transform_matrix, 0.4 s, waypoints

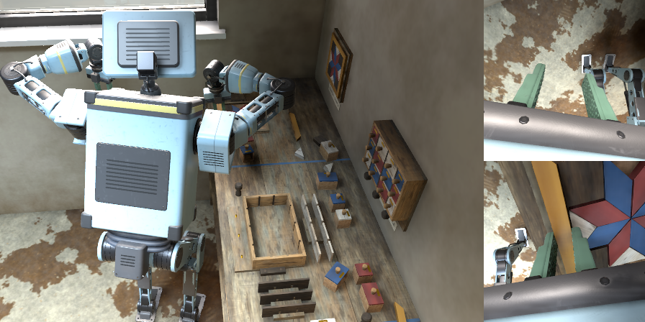R 468 -170 40, 3 -10 -99, 27 -96 11, 21. L 415 319 114, -1 0 -100, -25 -97 1, 49. Base. Camera -1088 -492 1211, 73 10 -68, 16 -99 2
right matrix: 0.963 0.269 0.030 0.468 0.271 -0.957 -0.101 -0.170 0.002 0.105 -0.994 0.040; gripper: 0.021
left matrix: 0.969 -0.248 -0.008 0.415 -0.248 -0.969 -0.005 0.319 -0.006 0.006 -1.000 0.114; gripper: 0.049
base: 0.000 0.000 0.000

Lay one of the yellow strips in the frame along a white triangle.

right matrix: 0.963 0.269 0.031 0.468 0.271 -0.957 -0.101 -0.170 0.002 0.105 -0.994 0.037; gripper: 0.013
left matrix: 0.969 -0.248 -0.008 0.415 -0.248 -0.969 -0.005 0.318 -0.006 0.007 -1.000 0.114
